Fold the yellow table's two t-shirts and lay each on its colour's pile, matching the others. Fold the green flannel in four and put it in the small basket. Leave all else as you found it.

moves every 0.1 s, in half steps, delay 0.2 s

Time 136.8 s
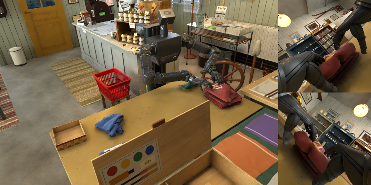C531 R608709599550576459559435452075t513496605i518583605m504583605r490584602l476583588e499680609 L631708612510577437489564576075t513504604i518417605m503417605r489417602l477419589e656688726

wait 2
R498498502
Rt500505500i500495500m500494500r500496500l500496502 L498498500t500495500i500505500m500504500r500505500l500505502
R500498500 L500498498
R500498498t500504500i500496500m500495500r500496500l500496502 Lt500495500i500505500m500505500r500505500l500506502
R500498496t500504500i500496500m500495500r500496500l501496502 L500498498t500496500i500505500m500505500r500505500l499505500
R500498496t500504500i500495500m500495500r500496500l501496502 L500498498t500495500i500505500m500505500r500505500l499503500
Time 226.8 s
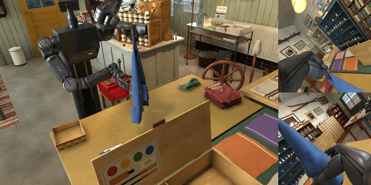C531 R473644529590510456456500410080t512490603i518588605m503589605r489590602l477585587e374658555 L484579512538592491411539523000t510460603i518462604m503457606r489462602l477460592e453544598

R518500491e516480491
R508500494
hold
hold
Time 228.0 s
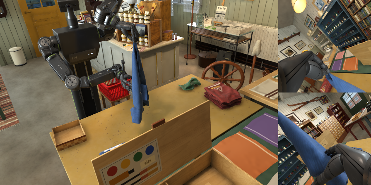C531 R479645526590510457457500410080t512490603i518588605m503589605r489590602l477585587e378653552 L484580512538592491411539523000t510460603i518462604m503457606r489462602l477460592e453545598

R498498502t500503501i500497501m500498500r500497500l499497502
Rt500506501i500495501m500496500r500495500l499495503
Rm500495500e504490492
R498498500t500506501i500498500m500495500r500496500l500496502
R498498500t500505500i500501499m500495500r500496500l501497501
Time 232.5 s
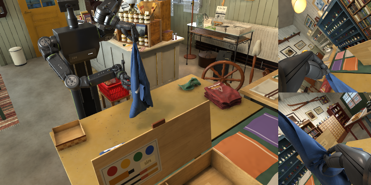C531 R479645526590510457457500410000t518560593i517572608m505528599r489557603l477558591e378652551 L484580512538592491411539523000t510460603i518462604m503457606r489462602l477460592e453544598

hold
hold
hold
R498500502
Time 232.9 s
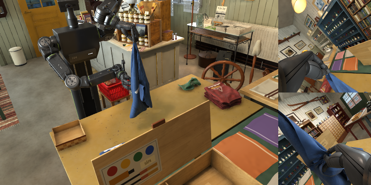C531 R479645526590510457457500410000t518560593i517572608m504528600r489557603l477558591e379652552 L484580512538592491411539523000t510460603i518462604m503457606r489462602l477460592e453544598

hold
hold
hold
hold
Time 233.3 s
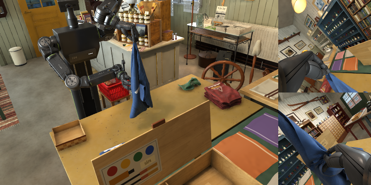C531 R479645526590510457457500410000t518560593i517572608m504528600r489557603l477558591e379652552 L484580512538592491411539523000t510460603i518462604m503457606r489462602l477460592e453544598

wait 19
R488494502500498500500
R478492503500496500500
R470490503500494500500e473506477
R466488505500492498500
R462488505500492498500e460518485
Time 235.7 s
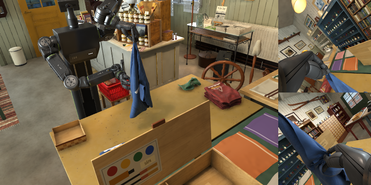C531 R477645526590510458458500409000t518560593i517572608m504528600r489557603l477558591e377653551 L484580512538592491411539523000t510460603i518462604m503457606r489462602l477460592e453544598

R458488507500490500500e456528497
R458488507500492500500e456534509
R462488505498492500500e460532513
R466488503498492498500e464528513
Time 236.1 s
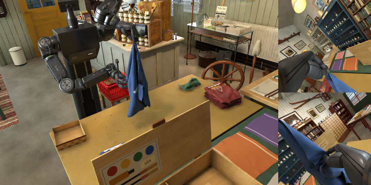C531 R471643527592510463463500407000t518560593i517572608m504528600r489557603l477558591e370656548 L484580512538592491411539523000t510460603i518462604m503457606r489462602l477460592e453545598

R470490503e470520509
R480494503500496500500e482512505
hold
hold
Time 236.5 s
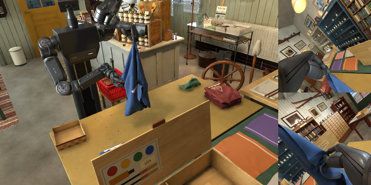C531 R465641528594510467467500406000t518560593i517572608m504528600r489557603l477558591e363661550 L484579512538592491411539523000t510460603i518462604m503457606r489462602l477460592e453545598

hold
hold
hold
hold
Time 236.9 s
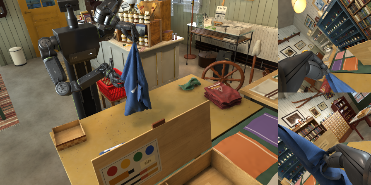C531 R465641528594510468468500405000t518560593i517572608m504528600r489557603l477558591e362662550 L484580512538592491411539523000t510460603i518462604m503457606r489462602l477460592e453545598

hold
hold
hold
hold
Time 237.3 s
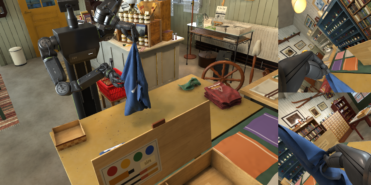C531 R465641528594510468468500405000t518560593i517572608m504528600r489557603l477558591e362662550 L484579512538592491411539523000t510460603i518462604m503457606r489462602l477460592e453545598

hold
hold
hold
hold
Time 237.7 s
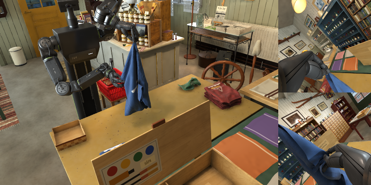C531 R465641528594510468468500405000t518560593i517572608m504528600r489557603l477558591e362662550 L484580512538592491411539523000t510460603i518462604m503457606r489462602l477460592e453545598

hold
hold
hold
hold
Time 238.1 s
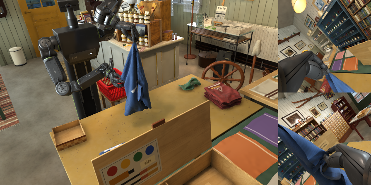C531 R465641528594510468468500405000t518560593i517572608m504528600r489557603l477558591e362662550 L484580512538592491411539523000t510460603i518462604m503457606r489462602l477460592e453545598

hold
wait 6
R490498500498498504500 L498500504500504500500
R484498497494496508500e484506497 L496500508500508500500
R478496495494496510500e478510499 L496500510500510500500
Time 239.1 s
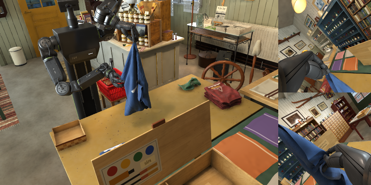C531 R465641528594510468468500405000t518560593i517572608m504528600r489557603l477558591e362662550 L484580512538592491411539523000t510460603i518462604m503457606r489462602l477460592e453545598

R476496493494494512500e478510501 L496498510498510500500
R476494493494494512500 L496498508498512500500
R478494493492494512500 L496500508500512500500
R478494493492494512500 L498500508500512500500
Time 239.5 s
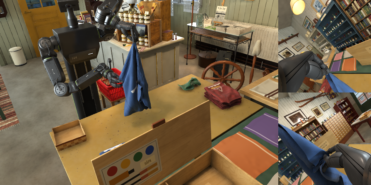C531 R462641527594514469470496405000t518560593i517572608m504528600r489557603l477558591e359663550 L483580513537592489412539527000t510460603i518462604m503457606r489462602l477460592e454543601

R476494493492494514500 L498500508500512500500
R474494491492494514500 L498500510500512500500
R474492491492494514500 L496500510500514500500
R474492491492494514500 L496500512500514500500
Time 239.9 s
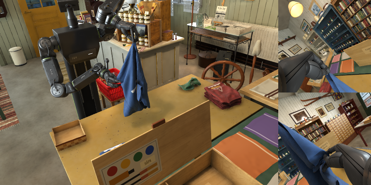C531 R458640526594521473475488404000t518560593i517572608m504528600r489557603l477558591e355663547 L483580514536592486414539534000t510460603i518462604m503457606r489462602l477460592e457542604

R474490491492494514500e475494483 L496500510500514500500
R474490489491494516500e474496487 L496500510500514500500
R472490487491492516500e474496489 L496500510500514500500
R472490485491492516500 L496500512500516500500
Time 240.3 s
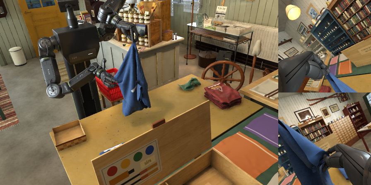C531 R453639524593527475480481404000t518560593i517572608m504528600r489557603l477558591e350662544 L483580515535592483418539541000t510460603i518462604m503457606r489462602l477460592e460541608

R470488485489492516500 L498500512500516500500
R471486483489492518500 L496502512500516500500
R469484483489492518500 L496502512500516500500
R469482483489492520500 L498500512500518500500e529510521
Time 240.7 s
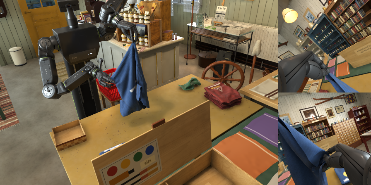C531 R449638521591535478486475404000t518560593i517572608m504528600r489557603l477558591e345660541 L482581516533592479422539549000t510460603i518462604m503457606r489462602l477460592e463541612

R467478483489492520500 L498500512500518500500e535516521
R467476481489490520500 L498500512500518502500e537518521
R467474481489490520500 L498502512500518502500e535518519
R465472481489490520500 L496502512500518500500e533520521
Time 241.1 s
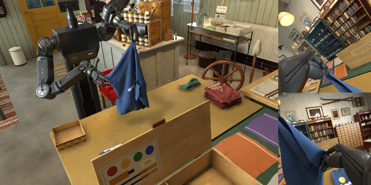C531 R443635518587545480495467406000t518560593i517572608m504528600r489557603l477558591e339656535 L482581518531592476428539557000t510460603i518462604m503457606r489462602l477460592e467542617

R465470481489492520500 L496502512500518500500e533522521
R467468481487492520500 L496500514500520500500e533522521
R469468483487490520500 L498500514500520500500e533522521
R471468483489490522500e467440463 L498500514500520500500e533524519
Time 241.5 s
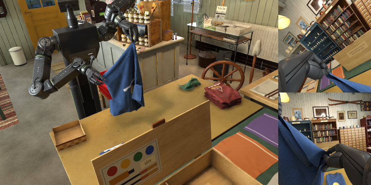C531 R437631514582554482505461408000t518560593i517572608m504528599r489557603l477558591e333649529 L481582519528592473434539565000t510460603i518462604m503457606r489462602l477460592e473545621

R471466483489490522500e469436463 L498502512500518500500e531526517
R473464483489490522500e471440469 L498502512500518500500
R475464483487490520500e475448475 L498500512500518500500
R475462483487490520500 L498500512500518500500
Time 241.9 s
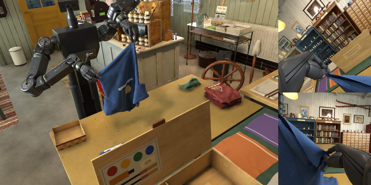C531 R432626511577562482514456411000t518560593i517572608m505528599r489557603l477558591e327639523 L481582521525592470442539572000t510460603i518462604m503457606r489462602l477460592e479549625

R477462483489492520500 L496500514498520502500
R479460483489492520500 L498502512500518502500
R481460483489492520500 L498502512500518500500
R482462485489490520500 L498502512500518500500
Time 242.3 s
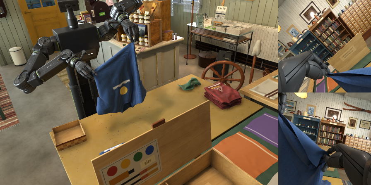C531 R427620507568571481526452416000t518560593i517572608m505528599r489557603l477558591e323630519 L481582523521592467452539578000t510460603i518462604m503457606r489462602l477460592e483552629

R484462487489490518500 L498500512500518500500
R486464490489492518500 L498500512500516500500
R490466492489492518500 L498500512500516500500
R490470494491492518500e496458490 L498502512500516500500
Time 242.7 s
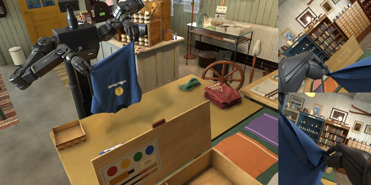C531 R424613504560577480537451421000t518560593i517572608m505528599r489557603l477558591e321623516 L480583524517592465460539583000t510460603i518462604m503457606r489462602l477460592e486555633

R492470494491492516500e496454492 L498502510500516500500
R490470494491494516500e492454492 L498500510500516500500
R490470496491494516500e496456494 L496500510500514500500
R492472498492492514500e498456496 L496500510500514500500
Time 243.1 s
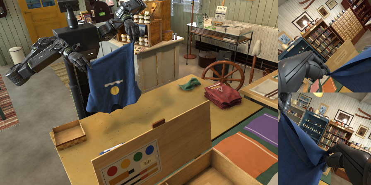C531 R422608502553582479546451426000t518560593i517572608m505528599r489557603l477558591e320615514 L480584526513592464469539587000t510460603i518462604m503457606r489462602l477460592e488557635

R492472498492492514500e494462496 L498500510498514500500
R494474496492494514500e498462498 L498500508500514500500e506510508
R494474496492494514500e500460498 L498500508500512500500
R494476496492494514500e498462498 L498500508500512500500
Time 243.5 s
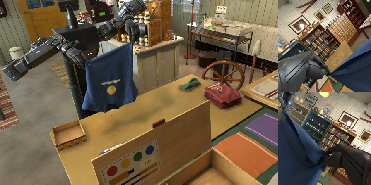C531 R420603501546586476554452431000t518560593i517572608m505528599r489557603l477558591e319607514 L480584527510592462477539589000t510460603i518462604m503457606r489462602l477460592e490560638

R494478498494494512500e500470498 L498502510500510500500
R496484500496496508500e502480500 L498500508500508500500e504504502
Le502504500
R498498502
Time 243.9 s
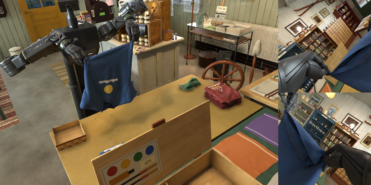C531 R419599500540588474560454435000t518560593i517572608m505528599r489557603l477558591e319601513 L479584528507592462484539591000t510460603i518462604m503457606r489462602l477460592e491561639

hold
hold
hold
hold
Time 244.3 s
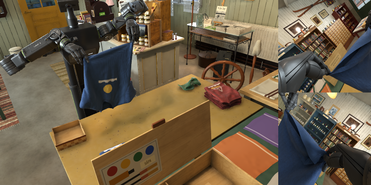C531 R419598500538588473562454436000t518560593i517572608m505528599r489557603l477558591e319600513 L479584529506592462485539591000t510460603i518462604m503457606r489462602l477460592e491561640

R498492502498498504500e500488500 L498500504500504500500
R498484500496496508500e500476500 L498500506500508500500
R498478500494496512500e502468500 L498500508500510500500
R498480500494496512500e504472500 L498500508500510500500
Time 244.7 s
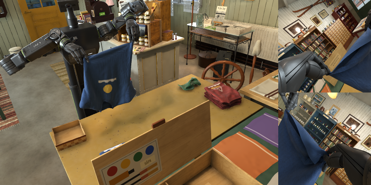C531 R419598500537589473563454437000t518560593i517572608m505528599r489557603l477558591e319599513 L479584529506592462486539591000t510460603i518462604m503457606r489462602l477460592e491561640

Re504478502
R498492502498498504500 L498498504500504500500
R496496502
hold
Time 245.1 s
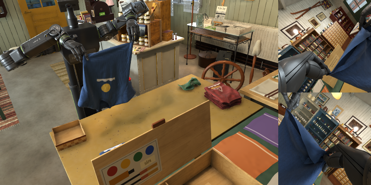C531 R419595499533590471567456440000t518560593i517572608m505528599r489557603l477558591e319594514 L479585530504592462491538592000t510460603i518462604m503457606r489462602l477460592e492563641

hold
hold
hold
hold
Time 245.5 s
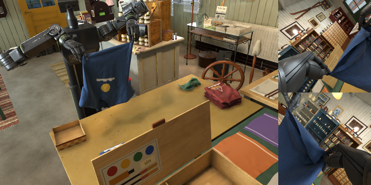C531 R419595499532590471567457440000t518560593i517572608m505528599r489557603l477558591e319593514 L479584529504592462492538592000t510460603i518462604m503457606r489462602l477460592e492564641

hold
hold
hold
hold
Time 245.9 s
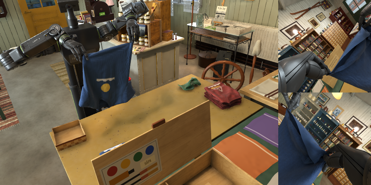C531 R419595499532590471567457440000t518560593i517572608m505528599r489557603l477558591e319593514 L479584530504592462492538592000t510460603i518462604m503457606r489462602l477460592e492564641

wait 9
B500502500
B498508500
B496518500
B495529500
R510496512498500500500 B494538500
L512500510498500502500 B492545501
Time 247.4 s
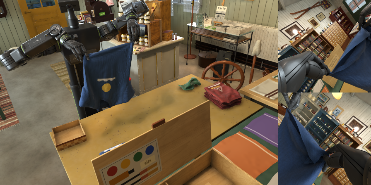C531 R420595501533590471567457440000t518560593i517572608m505528599r489557603l477558591e322593516 L480584531504592462492538592000t510460603i518462604m503457606r489462602l477460592e495564643

B490551501
B490556500
B489560500
L498498504 B489561501
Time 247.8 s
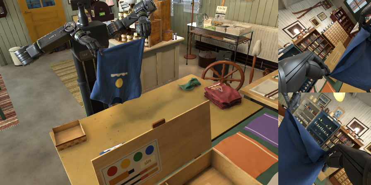C531 R437595515533590471567456440000t518560593i517572608m505528599r489557603l477558591e337593529 L497585545503592461491539592000t510460603i518462604m503457606r489462602l477460592e510564657

B489560501
B489558500
B490555500
B491549500
